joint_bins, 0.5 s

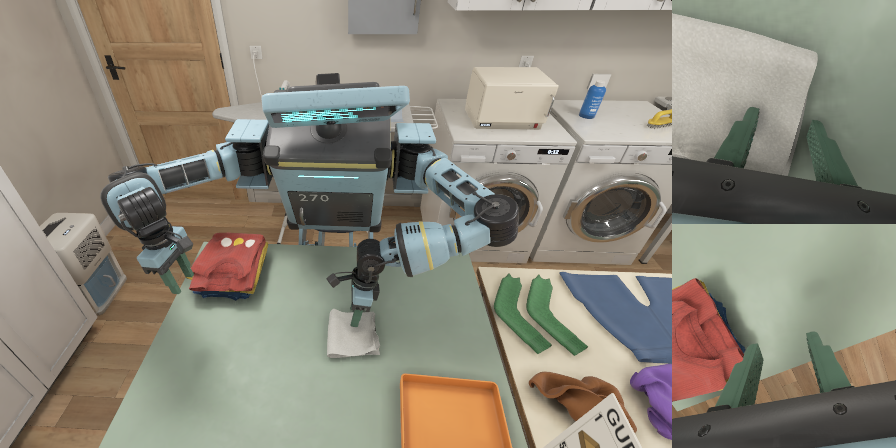R joints 114 60 -69 103 98 -102 -35, 490 -323 209, 3 14 -99, 98 -18 1, 44. L joints 119 34 -110 121 78 -63 1, 414 88 16, 8 -17 -98, -100 -4 -8, 49. Torso joints 415. Base. Camera 1082 93 869, -78 -6 -62, -7 100 -1

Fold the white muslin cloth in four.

128 128 128 127 128 128 128 103 128 128 128 126 128 128 125 76 128 128 128 128
